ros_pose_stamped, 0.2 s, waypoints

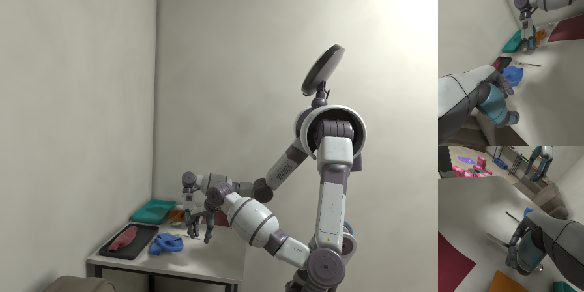R 655 -149 21, 0 -1 -100, -22 98 -1, 0, tips 24 46 133, 27 68 136, 9 55 83. L 513 211 131, 0 0 -100, -83 55 0, 48, tips 21 -24 153, 30 -92 154, 6 -93 154. Base. Camera 266 1400 704, 16 -98 -14, -98 -17 6
right_pose: {position: {x: 0.6551, y: -0.1494, z: 0.0213}, orientation: {x: 0.109, y: -0.994, z: 0.003, w: 0.001}}
right_gripper: {position: 0.0000}
right_thumb: {thumb_x: 0.0241, thumb_y: 0.0457, thumb_z: 0.1332}
right_index: {index_x: 0.0274, index_y: 0.0676, index_z: 0.1356}
right_middle: {middle_x: 0.0087, middle_y: 0.0545, middle_z: 0.0832}
left_pose: {position: {x: 0.5128, y: 0.2111, z: 0.1310}, orientation: {x: -0.474, y: 0.881, z: 0.000, w: 0.002}}
left_gripper: {position: 0.0480}
left_thumb: {thumb_x: 0.0210, thumb_y: -0.0240, thumb_z: 0.1531}
left_index: {index_x: 0.0303, index_y: -0.0922, index_z: 0.1545}
left_middle: {middle_x: 0.0058, middle_y: -0.0926, middle_z: 0.1543}
base: {forward: 0.0000, left: 0.0000, turn_left: 0.000}

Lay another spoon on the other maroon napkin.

right_pose: {position: {x: 0.6548, y: -0.1494, z: 0.0444}, orientation: {x: 0.108, y: -0.994, z: 0.002, w: 0.001}}
right_gripper: {position: 0.0001}
right_thumb: {thumb_x: 0.0242, thumb_y: 0.0474, thumb_z: 0.1324}
right_index: {index_x: 0.0274, index_y: 0.0649, index_z: 0.1343}
right_middle: {middle_x: 0.0087, middle_y: 0.0545, middle_z: 0.0836}
left_pose: {position: {x: 0.5126, y: 0.2117, z: 0.1317}, orientation: {x: -0.474, y: 0.881, z: 0.000, w: 0.002}}
left_gripper: {position: 0.0487}
left_thumb: {thumb_x: 0.0211, thumb_y: -0.0237, thumb_z: 0.1531}
left_index: {index_x: 0.0303, index_y: -0.0923, index_z: 0.1544}
left_middle: {middle_x: 0.0058, middle_y: -0.0923, middle_z: 0.1541}
base: {forward: 0.0000, left: 0.0002, turn_left: 0.000}
